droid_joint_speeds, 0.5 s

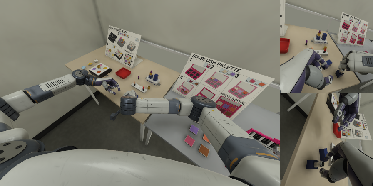R joints 60 3 -90 107 15 -96 47, 449 103 70, 30 -34 -89, 76 65 1, 12, tips 15 28 124, 16 66 125, 7 43 74, -10 40 66, -22 40 58. L joints 48 68 -65 95 139 -50 -17, 481 222 121, -40 -72 -57, -88 48 0, 12, tips 15 -28 124, 15 -66 126, 7 -44 74, -10 -40 66, -21 -39 59. Torso joints 739. Base. Head 9 52. Camera 124 12 593, 61 9 -79, 15 -99 0

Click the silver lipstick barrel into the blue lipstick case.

[-0.14, 0.25, 0.35, 0.08, 0.37, 0.40, -0.02, 0.98, 0.000, 0.005, 0.000, 0.000, -0.011, 0.000, 0.000, 0.000, 0.000, 0.000, 0.000, 0.000, 0.000, 0.000, 0.000, 0.00, 0.00, 0.00, 0.00, 0.00, 0.00, 0.00, 0.87, 0.000, 0.000, 0.000, 0.000, 0.000, 0.000, 0.000, 0.000, 0.000, 0.000, 0.000, 0.000, 0.000, 0.000, 0.000, 0.000, 0.000, 0.000, 0.000, 0.00, 0.00]
